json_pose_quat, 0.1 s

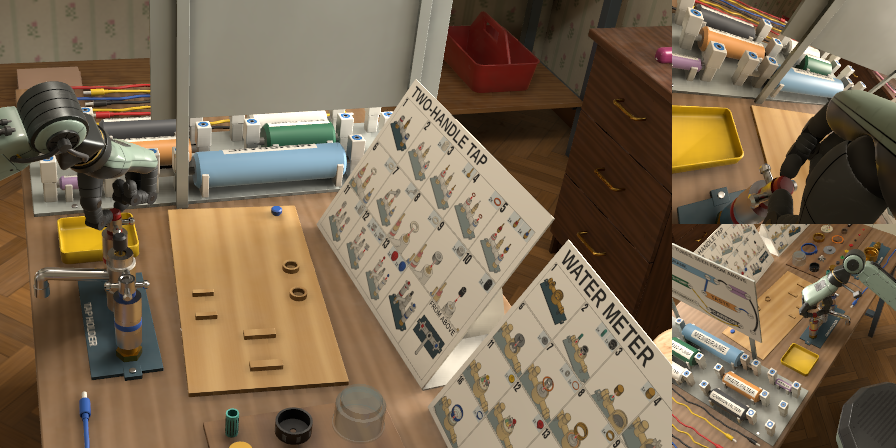R 443 214 135, 3 4 -100, 51 86 5, 6, tips 23 37 129, 24 70 130, 8 53 80, -14 50 71. Base. Camera 620 -978 929, 10 83 -55, 99 -6 9
{"arm": {"position": [0.443, 0.214, 0.135], "rotation": [0.007, 0.267, 0.963, 0.025], "gripper": 0.006, "thumb": [0.023, 0.037, 0.129], "index": [0.024, 0.070, 0.130], "middle": [0.008, 0.053, 0.080], "ring": [-0.014, 0.050, 0.071]}, "base": [0.000, 0.000, 0.000]}

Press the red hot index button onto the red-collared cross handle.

{"arm": {"gripper": 0.002, "thumb": [0.022, 0.039, 0.128], "index": [0.024, 0.068, 0.129]}}
